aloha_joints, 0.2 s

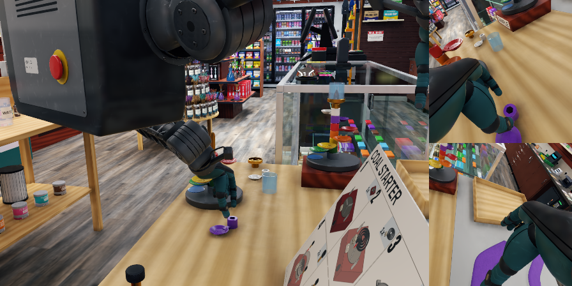R joints 18 138 -27 136 100 -25 35, 404 -399 339, 0 0 -100, 100 0 0, 96, tips 15 -12 123, 21 106 124, 4 106 125, -13 107 122. L joints 49 22 -103 123 7 -105 130, 315 -7 51, 9 -19 -98, -90 -43 -1, 28, tips 15 -17 124, 15 -76 125, 6 -43 74, -10 -40 66. Torso joints 421. Base. Camera -326 -595 437, 69 68 -25, 70 -71 -2
[0.852, 0.383, -1.794, 2.145, 0.118, -1.837, 2.272, 0.29, 0.015, -0.017, 0.124, 0.015, -0.076, 0.125, 0.006, -0.043, 0.074, -0.010, -0.040, 0.066, 0.308, 2.404, -0.477, 2.365, 1.744, -0.431, 0.616, 1.00, 0.015, -0.012, 0.123, 0.021, 0.106, 0.124, 0.004, 0.106, 0.125, -0.013, 0.107, 0.122, 0.421, 0.000, 0.000, 0.000]

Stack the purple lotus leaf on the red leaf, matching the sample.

[0.832, 0.374, -1.800, 2.099, 0.108, -1.801, 2.273, 0.24, 0.015, -0.020, 0.124, 0.015, -0.073, 0.125, 0.006, -0.044, 0.074, -0.011, -0.040, 0.066, 0.309, 2.404, -0.477, 2.365, 1.745, -0.431, 0.616, 1.00, 0.015, -0.012, 0.123, 0.021, 0.106, 0.124, 0.004, 0.106, 0.125, -0.013, 0.107, 0.122, 0.421, 0.000, 0.000, 0.000]
